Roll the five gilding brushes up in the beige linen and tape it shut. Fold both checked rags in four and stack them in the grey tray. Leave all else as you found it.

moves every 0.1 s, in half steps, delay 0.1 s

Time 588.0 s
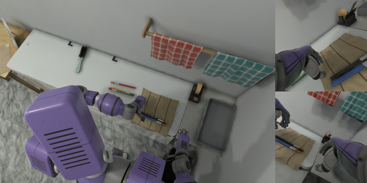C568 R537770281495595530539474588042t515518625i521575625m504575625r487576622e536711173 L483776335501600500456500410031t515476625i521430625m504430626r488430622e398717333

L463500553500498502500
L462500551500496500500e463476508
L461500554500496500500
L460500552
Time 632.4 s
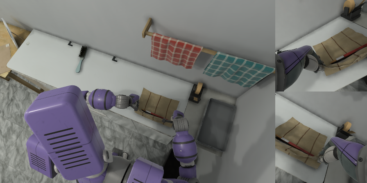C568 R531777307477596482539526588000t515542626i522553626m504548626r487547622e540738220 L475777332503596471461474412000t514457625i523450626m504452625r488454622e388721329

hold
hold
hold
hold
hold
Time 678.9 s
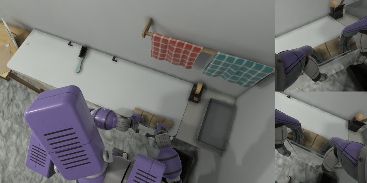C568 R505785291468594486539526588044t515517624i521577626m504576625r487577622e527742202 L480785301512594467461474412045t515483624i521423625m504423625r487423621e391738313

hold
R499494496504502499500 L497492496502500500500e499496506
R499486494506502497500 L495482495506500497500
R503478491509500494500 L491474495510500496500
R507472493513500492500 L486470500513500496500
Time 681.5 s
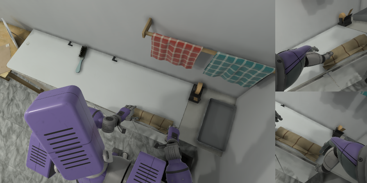C568 R524777287484598507541500591044t515517624i521577626m504576625r487577622e533728186 L464776313515599493459500409037t572415587i525364605m504361615r484368610e374730316

Lt487483488i501492492m500489491r499490491
Lt494497499m500492492r499493493
Rt501500500i500501500 Lt497499501
Rt516505501i500510500m500505501r500501500
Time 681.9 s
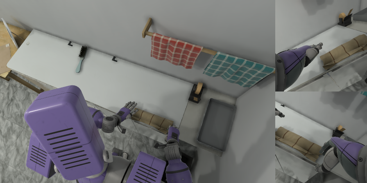C568 R524777287484598507541500591045t515517624i521577626m504576625r487577622e533728186 L464776313515599493459500409030t557397575i527357597m504348603r482356599e374730316

Rt541527493i502534494m500521503r500512501
Rt551549477i504552483m500545498r498534498 Lt500499499
Rt536564461i505549476m500559485r496552487 Lt501500499
Rt501564454i503528482m500547480r496551476
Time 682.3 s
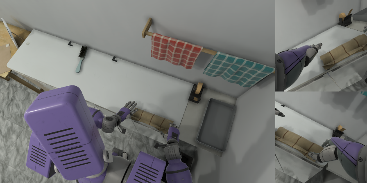C568 R524777287484598507541500591049t564551612i524620616m504610627r486601622e533728186 L464776313515599493459500409030t556396575i527357597m504347602r482356598e374730316

Rt487542469i501511491
Rt486519486i501508492m500511491
Rt493506497m500508493r499505495 Lt499500500
Rt496501501m500506494
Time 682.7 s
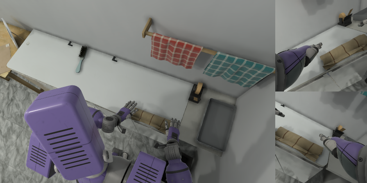C568 R524777287484598507541500591027t558603574i526641599m504648607r483643599e533728186 L464776313515599493459500409030t556396574i527357597m504347602r482356598e374730316

R496502499503500495500 L506502497504502499500
R490504500505498493500t500500501 L511504492508502501500
R484508501508496488500t499501500 L514508487514504502500
R484512503509496484500 L518512487519504503500
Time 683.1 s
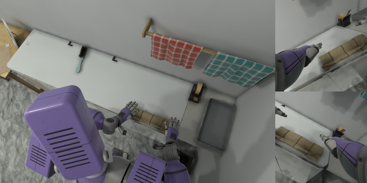C568 R522777287488599510539496592030t556604575i527644597m504653602r482645597e531729185 L466777312515599497458503409030t555396574i527357597m504347602r482356598e375731315

R482514503511494484500t500500499 L518514487521506502500
R482514503511494484500t499500500 L518514489521506502500
R480516503511494482500t500501500 L518516489521506502500e529516491
R483516505511494482500t498501500 L518518489518506501500e527514491
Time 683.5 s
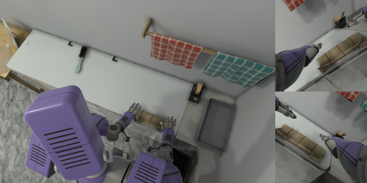C568 R519781288501598519534482592030t556604574i527644597m504653602r482645597e520733182 L470781310513598513454518413030t555396574i527357597m504347602r482356598e382737312

R483520505512496486500t499500500 L518520489518506499500e522516488
R485522507512496490500t501500500 L516522489518504497500e516516487
R483524509515494493500t501500500 L517524493515504493500
R484526511515494495500 L520526497513506492500
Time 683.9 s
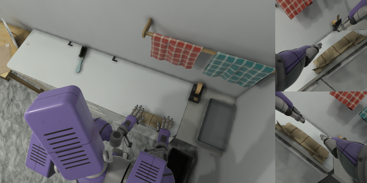C568 R515785290509595529528470591029t557604574i527644597m504653602r482645597e511736180 L474785308516595526451530418030t555396574i527357597m504347602r482356598e387740309

R486528511513496496500t499500500 L518528497513506492500
R488528512515496495500 L516528497513506492500
R492528510516496497500 L512528498513504492500
R493526505514496498500 L508526499513504492500
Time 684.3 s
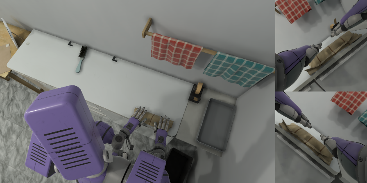C568 R513791293511591540524459588029t555604574i527644597m504653602r482645597e502738180 L478791308523591534450541424030t555396574i527357597m504347602r482356598e388742306

R496522501510496498500 L504522499
R498518500 L502516500502502498500
R500510500 L500510500
hold
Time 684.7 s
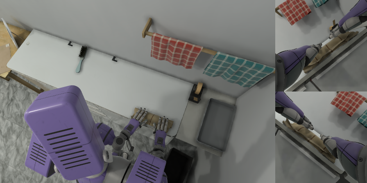C568 R512795293511589544522455587029t556604574i527644597m504653602r482645597e499739180 L479795308526589537450545426030t555396574i527357597m504347602r482356598e388743305

hold
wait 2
R500504500 L500502500
R500508500 L500506500
R500510500 L500508500e507500503
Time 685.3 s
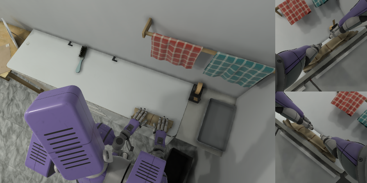C568 R512796293511589544522455587029t556604574i527644597m504653602r482645597e498739181 L479796308525589537450545426030t555396574i527357597m504347602r482356598e388743305

R500508500 L500508500
hold
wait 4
R500502500 L500502500
R500504500 L500504500
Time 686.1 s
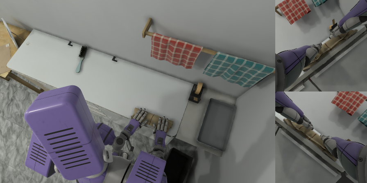C568 R512797293511589544522455587029t556604574i527644597m504653602r482645597e498740181 L479797308526589537450545426030t555396574i527357597m504347602r482356598e389743305

hold
hold
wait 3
R500502500 L500502500
R500504500 L500504500
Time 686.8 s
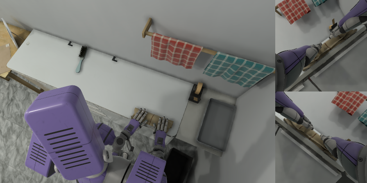C568 R512797293511589544522455587029t556604574i527644597m504653602r482645597e497740181 L479797308526589537450545426030t555396574i527357597m504347602r482356598e389743305

hold
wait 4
R500502500 L500502500
R500504500 L500504500
hold
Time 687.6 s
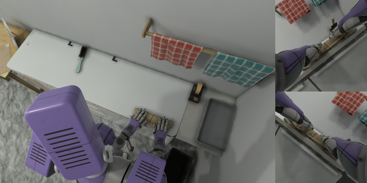C568 R512798293511589544522455587029t556604574i527644597m504653602r482645597e497740181 L479798308526589537450545426030t555396574i527357597m504347602r482356598e389744305

hold
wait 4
R500502500 L500502500
R500504500 L500504500
hold
